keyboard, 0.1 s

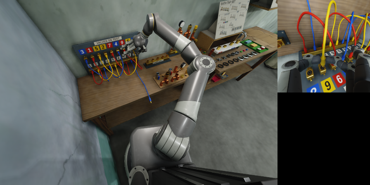R -47 501 736, -48 87 14, -84 -41 -37, 8, tips 0 -19 157, 30 95 177, 0 13 159, -30 99 175. Base. Camera 692, 0 83 56, 100 0 0

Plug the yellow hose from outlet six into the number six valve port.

> a5 f3 w9 k1 x8
